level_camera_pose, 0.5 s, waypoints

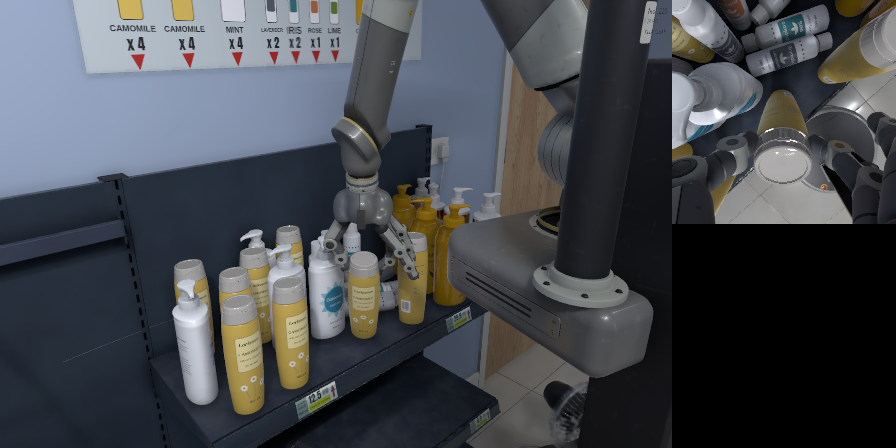R 47 400 896, 3 98 22, 99 0 -11, 50, tips 0 -38 175, 30 95 175, 0 34 178, -30 99 175. Base. Camera 601, -1 33 94, 100 3 0
R512600474503598522599500489050t500500500i500500500m500500500r500500500 B500500500

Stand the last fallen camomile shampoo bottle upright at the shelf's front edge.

R512596480500600501599500489035t500522494m500469490
